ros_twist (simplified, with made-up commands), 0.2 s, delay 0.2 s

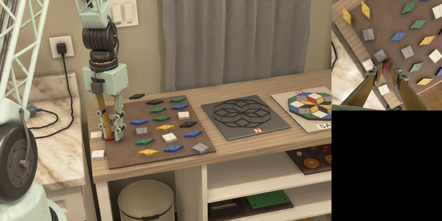R 479 434 39, 0 0 -100, 47 -88 0, 33. Camera -43 -733 792, 47 74 -48, 83 -56 -6

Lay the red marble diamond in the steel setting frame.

twist: {linear: {x: 0.000, y: 0.000, z: 0.000}, angular: {x: 0.00, y: 0.00, z: 0.00}}
gripper: {position: 0.022}
